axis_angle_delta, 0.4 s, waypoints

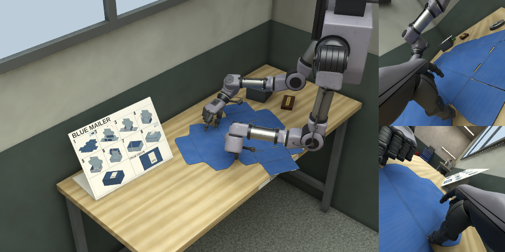R 541 -45 32, 17 29 -94, 46 82 34, 53, tips 15 0 125, 25 94 126, 5 43 75, -11 40 66, -27 38 60. L 385 96 31, 6 -33 -94, -17 93 -34, 54, tips 15 1 124, 25 -93 126, 5 -43 75, -11 -40 67, -27 -37 60. Base. Camera 105 1908 1451, 22 -79 -58, -96 -26 -1

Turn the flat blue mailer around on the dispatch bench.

right position: -0.7 -0.1 -0.1; rotation: 0.63 0.69 -0.36 0.2; gripper: 5.7; thumb: 0.2 -0.4 -0.1; index: 0.0 0.0 -0.1; middle: 0.0 0.0 0.0; ring: 0.0 0.0 0.0; little: 0.0 -0.1 -0.1
left position: 0.3 0.4 -0.1; rotation: -0.03 -0.04 1.00 1.2; gripper: 5.5; thumb: 0.0 0.0 0.0; index: 0.1 0.0 -0.1; middle: 0.0 0.0 0.0; ring: 0.0 -0.1 0.0; little: 0.0 0.1 0.0
base: 0.0 0.0 0.0
